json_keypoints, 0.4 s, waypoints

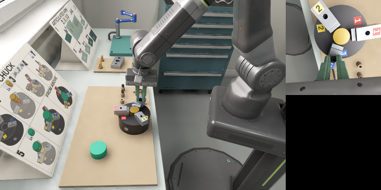R 448 122 109, 0 0 -100, 96 28 0, 12. Base. Camera 275 678 602, 22 -74 -64, -95 -31 4
{"arm": {"points": [447.6, 122.6, 229.0, 432.4, 117.7, 109.1, 462.7, 126.7, 109.0]}, "base": [0.0, 0.0, 0.000]}

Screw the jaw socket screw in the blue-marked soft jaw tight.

{"arm": {"points": [446.9, 122.4, 228.9, 438.7, 128.3, 108.9, 455.4, 117.2, 108.9]}, "base": [-0.2, 0.1, 0.000]}
